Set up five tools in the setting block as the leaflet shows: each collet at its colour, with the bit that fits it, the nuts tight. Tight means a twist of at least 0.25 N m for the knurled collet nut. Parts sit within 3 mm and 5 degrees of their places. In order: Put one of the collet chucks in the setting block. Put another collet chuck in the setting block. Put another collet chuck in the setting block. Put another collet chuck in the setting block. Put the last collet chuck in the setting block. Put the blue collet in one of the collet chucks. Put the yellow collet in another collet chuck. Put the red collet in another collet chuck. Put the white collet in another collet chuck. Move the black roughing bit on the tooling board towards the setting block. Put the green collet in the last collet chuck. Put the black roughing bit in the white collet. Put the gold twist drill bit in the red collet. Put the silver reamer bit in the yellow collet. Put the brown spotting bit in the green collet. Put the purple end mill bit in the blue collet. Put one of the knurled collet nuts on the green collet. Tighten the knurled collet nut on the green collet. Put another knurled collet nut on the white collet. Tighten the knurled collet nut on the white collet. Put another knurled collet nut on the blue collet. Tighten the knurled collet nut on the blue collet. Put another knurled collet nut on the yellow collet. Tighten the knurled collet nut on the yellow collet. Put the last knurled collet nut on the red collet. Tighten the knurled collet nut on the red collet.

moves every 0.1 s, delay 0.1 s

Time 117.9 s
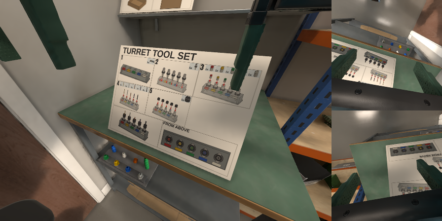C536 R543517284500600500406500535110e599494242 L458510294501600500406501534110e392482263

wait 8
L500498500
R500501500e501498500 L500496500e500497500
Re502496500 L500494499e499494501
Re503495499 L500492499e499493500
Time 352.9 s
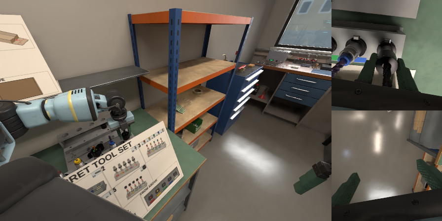C536 R594577271499600500413500550110e643553220 L451618355500600500581500559036e389552309

L500500500500506500490
L500500500500527500490
L500500500500547500500
L500500500500555500500
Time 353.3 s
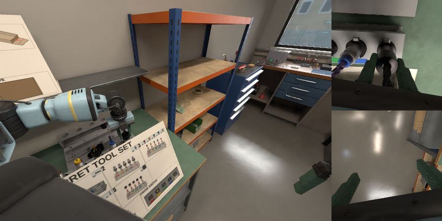C536 R594577271500600500413500550110e643553220 L451618355500600500589500545036e389553309

L500500500500557500500e501497501
L500500500500557500500
L500500500500557500500
L500500500500557500500
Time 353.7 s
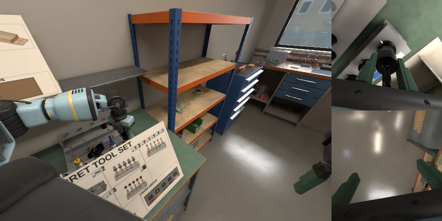C536 R594577271500600500413500550110e643553220 L451618355500600500593500463036e389552310

L500500500501557500500e500498500
L500500500501558500500
L500500500500558500500
L500500501500557500500
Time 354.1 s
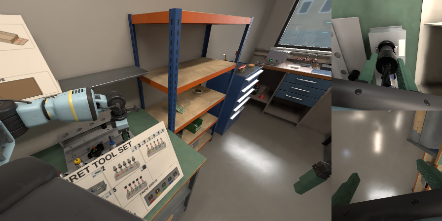C536 R594577271500600500413500550110e643553220 L451618355500600500521500402036e389552310

L500500500500557500500e500497500
L500500500501557499500
L500500501500557499500
L500500501500557500500
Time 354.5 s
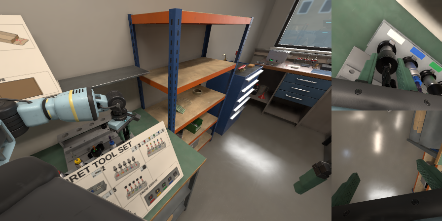C536 R594577271500600500413500550110e643553220 L451618355500600500448500414036e389552310

L500500500501552500500
L500500500500531499500
L500500501500511499500
hold
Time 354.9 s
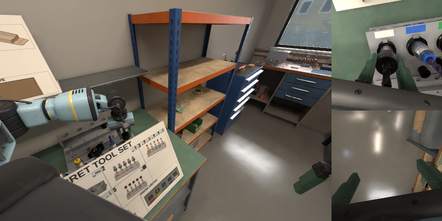C536 R594577271499600500413500550110e643553220 L451618355500600500406500467036e389552310

hold
L501500500500511500500
L501500500500520500500e500496500
L500500500500515499500
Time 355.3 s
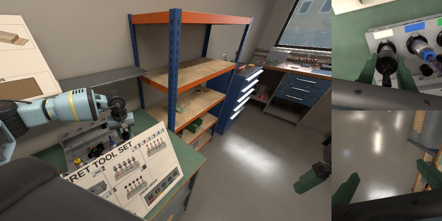C536 R594577271500600500413500550110e643553220 L451618355499600500403499475036e389552310

hold
hold
hold
L501500501500502500513
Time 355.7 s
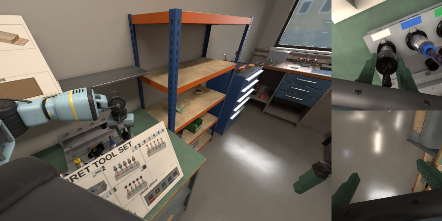C536 R594577271499600500413500550110e643553220 L451618355500600500401500486036e389551310

hold
L500500500
hold
L499494499
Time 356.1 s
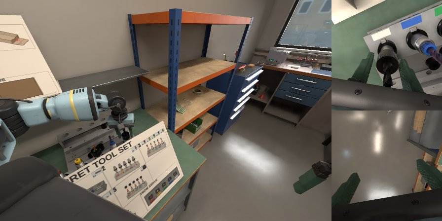C536 R594577271500600500413500550110e643553220 L451618355500600500401500488049e389551310

L500482500
L500476502500496500500
L499478505500489500500
L497484508500478500500
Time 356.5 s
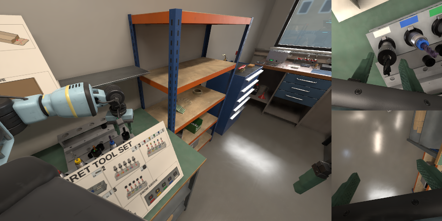C536 R594577271500600500413500550110e643553220 L451610356500600500401500483049e389550310

L493490510499466500500
L491494508498459499500
L489497505497457498500
L488499503497457497500e492498493
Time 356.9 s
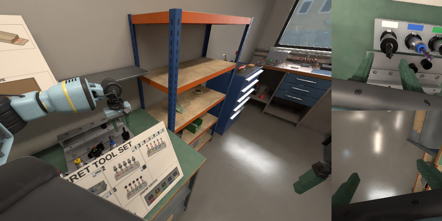C536 R594577271499600500413500550110e643553220 L448606359501600498423500436049e389549310

L488500502498457496500e490498491
L490500502498457496500e488500489
L491501501498457495500e488501489
L491502502499457494500
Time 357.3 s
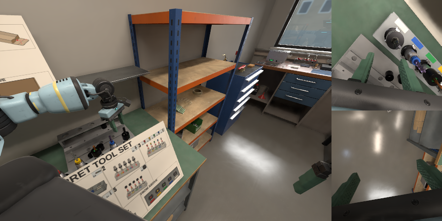C536 R594577271499600500413500550110e643553220 L443606360510599498486500401049e384548305

L490503503501457493500
L490505505502457493500
L489507508503458492500
L488509511505458492500
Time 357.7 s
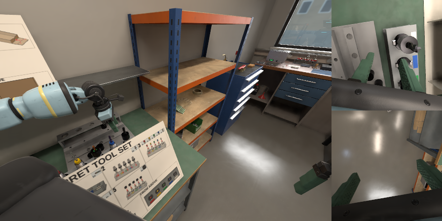C536 R594577271500600500413500550110e643553220 L439608362518598508542500409049e379549300

L485511514506458492500
L482514518508458493500
L479517522510458494500
L475519526511458496500
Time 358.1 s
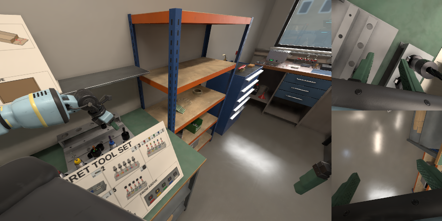C536 R594577271499600500413500550110e643553220 L430614370515593534591500459049e374551292

L470521530511458497500
L466523534511458499500e509505512
L462525536511458501500e516507520
L462526535514459504500e520511524
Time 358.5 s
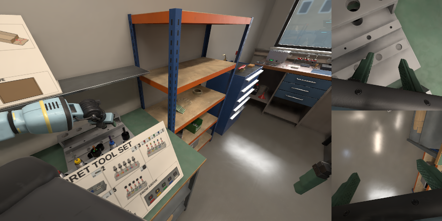C536 R594577271500600500413500550110e643553220 L416624384489586550598500521049e377554298

L463529530517461507500
L468527524516468509500
L474521519514478509500
L483515511509487507500
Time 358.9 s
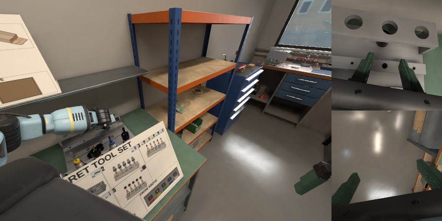C536 R594577271500600500413500550110e643553220 L403634394458572555580500561049e385560305

L493507504504495504500
L499501501
hold
hold
hold
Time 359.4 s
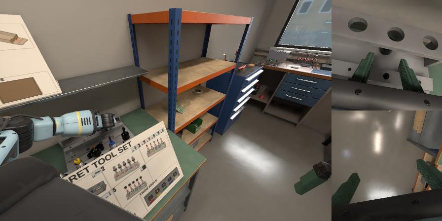C536 R594577271500600500413500550110e643553220 L400637396451567556575500566049e389564308

hold
L500501501
hold
L500500500
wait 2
L493506506501500501500
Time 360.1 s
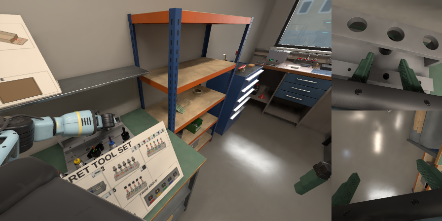C536 R594577271500600500413500550110e643553220 L400637396451567556575500566049e389564308

L487512511
L487513512502500502500
L490510511503500503500
L489511512502500502500
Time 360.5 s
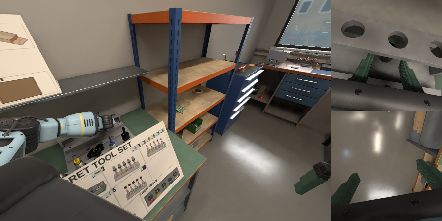C536 R594577271500600500413500550110e643553219 L395642400449564557575500566049e392566309

L488511514
L491508509
L496504504500500500460
L499501501501500500460
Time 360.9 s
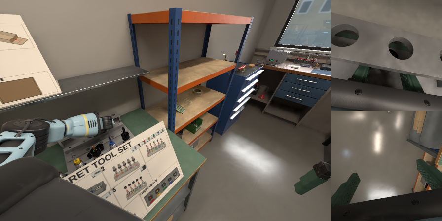C536 R594577271500600500413500550110e643553219 L391646404448563558575500566046e396569311

L501500500501500500461
hold
hold
L502498498
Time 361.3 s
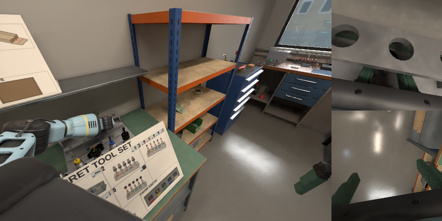C536 R594577271500600500413500550110e643553220 L391646405448563558575500566037e396570312

L504496496
L506494493498500499500
L508495491495500496500
L509495489490500491500
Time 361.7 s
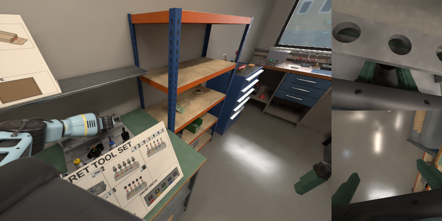C536 R594577271500600500413500550110e643553220 L394644402450566556575500566037e393568310

L509495489485500487500
L507493492485500487500e497486500
L506492494488501489500
L506491493492501492500
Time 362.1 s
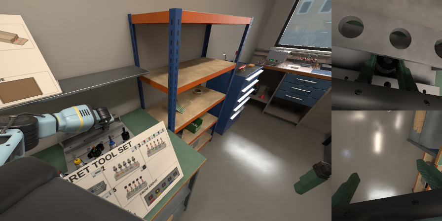C536 R594577271500600500413500550110e643553220 L397642399462582543575500566037e392564310

L508493490494500495500
L509492490498500499500
L509490490502500503500
L505485494509499508500
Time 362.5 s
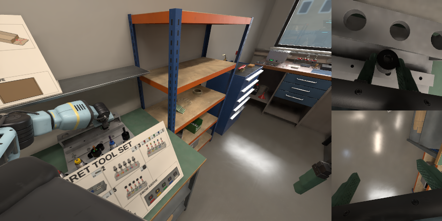C536 R594577271499600500413500550110e643553220 L400638395467586538575500566037e390561309

L501479498515499513500
L498475501518500515500
L498475504516501514500
L502483503508508507500
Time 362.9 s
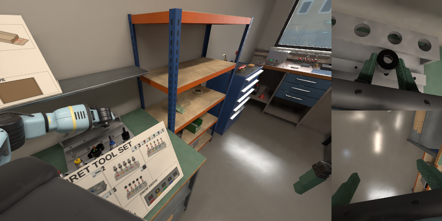C536 R594577271500600500413500550110e643553220 L400628394451566557576500566037e386560306

L508493500499516500500
L514503494493525496500
L521510489489533494500
L523513485487537495500
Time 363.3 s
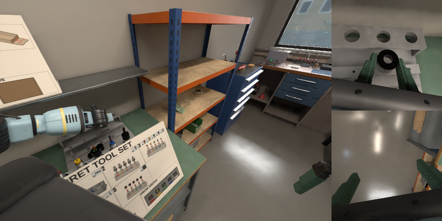C536 R594577271499600500413500550110e643553220 L405627393470571564591501542037e381558301

L524513483487538497500e488490486
L522512483489536499500e493491492
L519509485491532500500
L516510485492530500500
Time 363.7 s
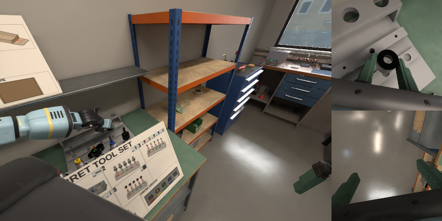C536 R594577271499600500413500550110e643553220 L415633386506582557599501488037e376555295

L514508486495530500500
L513508486497530501500
L513507487499530501500
L512505489502528498500
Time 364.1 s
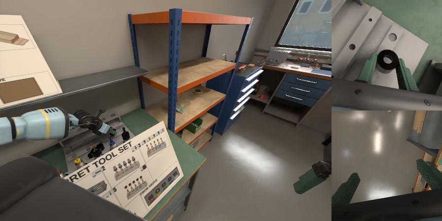C536 R594577271500600500413500550110e643553220 L421637379529586541581500442037e375555294

L510504489504527496500
L508504489505526495500
L508503490505525493500e500511498
L508502491505523491500e501515499
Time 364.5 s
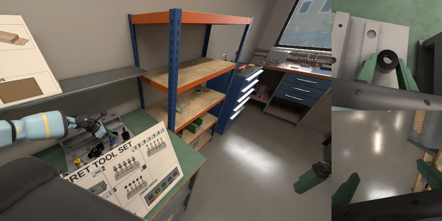C536 R594577271500600500413500550110e643553220 L425639375547582533557500418037e375556294

L507502491506522490500e502516500
L507503491506524487500e507519504
L507506490505527485500e515524513
L506510492504521487500
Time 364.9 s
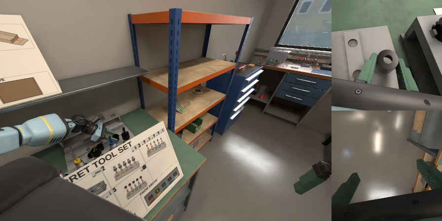C536 R594577271500600500413500550110e643553220 L428641370572568514520499402037e378566296

L504515496502510493500
L501512499
L500508499
hold
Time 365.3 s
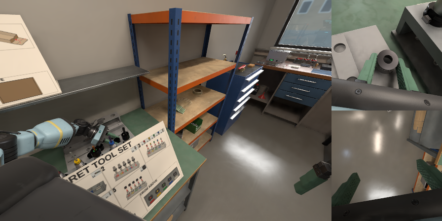C536 R594577271500600500413500550110e643553220 L429646369577563508511500401037e382571298

L500501500
hold
hold
L500500500500500500512
hold
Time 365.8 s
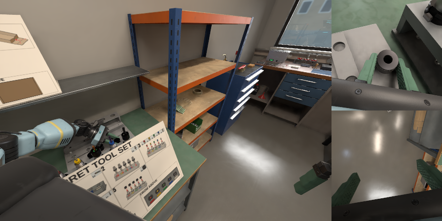C536 R594577271500600500413500550110e643553220 L429646369577563508511500401037e382572298

hold
hold
L500497500
L500487500
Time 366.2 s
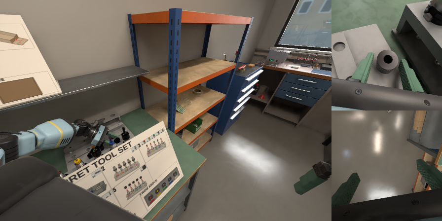C536 R594577271500600500413500550110e643553220 L429646369577563508511500401049e382572298

L500478500500499501500
L499478500500497503500
L499484499499494507500
L498492499496489513500
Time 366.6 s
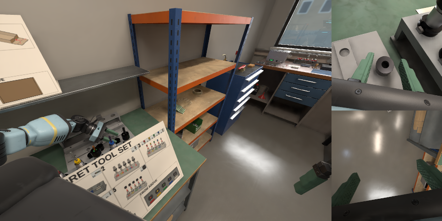C536 R594577271500600500413500550110e643553220 L429638369575566511514500401049e378567296

L496497499495485518500
L496500499494485521500
L497502498492489524500
L496503498491492526500e509492514
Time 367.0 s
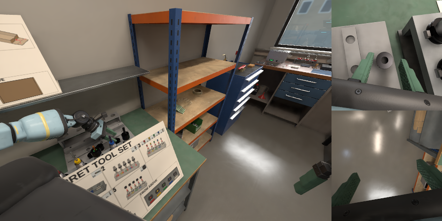C536 R594577271500600500413500550110e643553220 L427637369551584518534499406049e374559292

L496502499490499529500
L496499500489509531500
L499497501492519527500
L504495502496528519500
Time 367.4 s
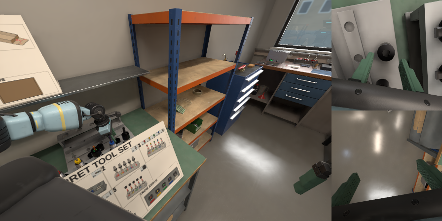C536 R594577271500600500413500550110e643553220 L426637368511599504528500404049e381558301

L506500502498527510500
L505508502500519503500
L503510501500510499500
L501505501
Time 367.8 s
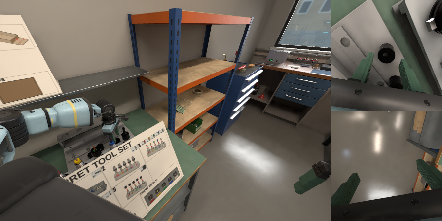C536 R594577271500600500413500550110e643553220 L428638369499600500495500400049e388559308

L500500501500501500500
hold
hold
hold
L500509500
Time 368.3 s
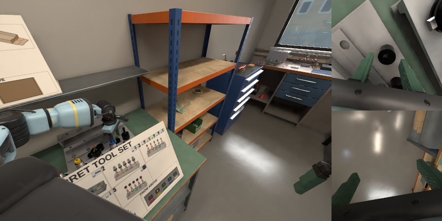C536 R594577271500600500413500550110e643553220 L428638369500600500493500400049e388559308

L500517500500499500500
L499520499
L500517500
L500511500
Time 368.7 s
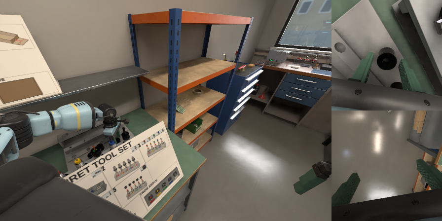C536 R594577271499600500413500550110e643553220 L428644369500600500494500400049e389561309

L500505500500500500460
L500502500500500500460
L500501500500500500460
L500500500500500500490
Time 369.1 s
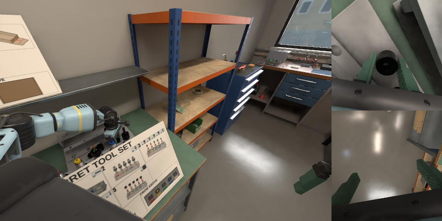C536 R594577271500600500413500550110e643553220 L428647369500600500494500400036e390563309

L500498500500500500490
L499488499500498501490
L497474498500493503500
L496462494500482506500
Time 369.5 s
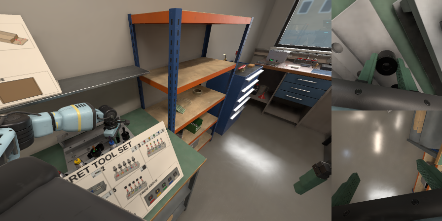C536 R594577271500600500413500550110e643553220 L428644369498600500497500400036e389562309

L497457487499471509500
L501457481498463507500e495483498
L506461478498458504500
L509466479498456501500
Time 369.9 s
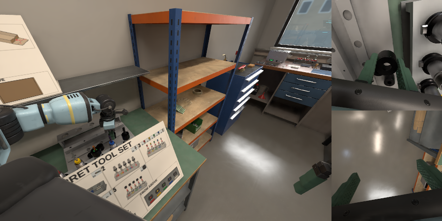C536 R594577271500600500413500550110e643553220 L428626363490599496542501409036e386555307

L510471483499456500500
L509474489500456499500
L508476493501456499500
L507478495502456499500
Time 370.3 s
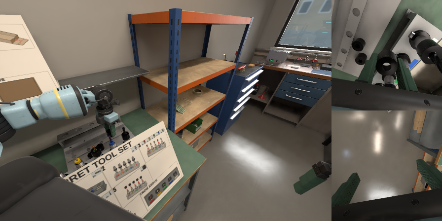C536 R594577271499600500413500550110e643553220 L432613357495599490589500455036e384552305

L506480496502457500500
L505481497502457500500e496493496
L506482497502456500500e496492496
L506484496502456501500
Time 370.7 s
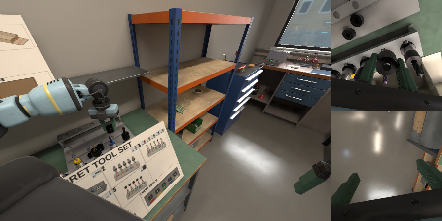C536 R594577271499600500413500550110e643553220 L434604355501600493598500519036e381550302

L506486494501456501500
L505487493501456501500
L505489491501456501500
L505492489501456502500
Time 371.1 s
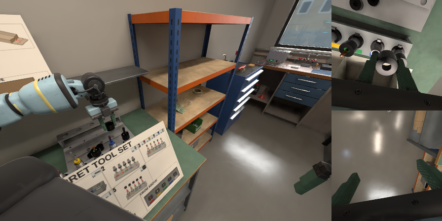C536 R594577271500600500413500550110e643553220 L437598352503600497565500576036e380548301

L505494488501456502500
L504496486500456502500
L504499486500458502500e498497497
L504506488500466501500e498498497
